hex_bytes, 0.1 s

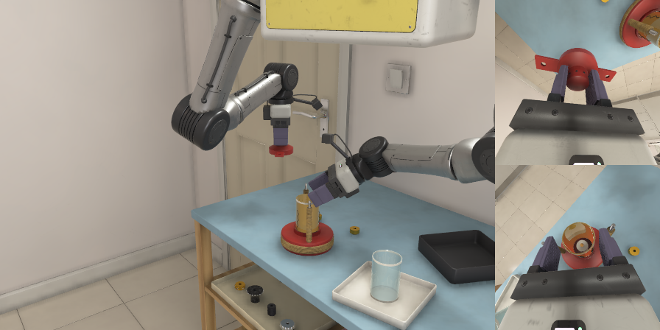R 157 457 1083, -83 55 12, 14 0 99, 66. L 84 375 1281, 0 100 0, -9 0 -100, 32. Base. Camera 598, -1 33 94, 100 3 0

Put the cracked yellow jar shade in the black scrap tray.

7CE8008748008008004C4800800800800800800BDB800800800
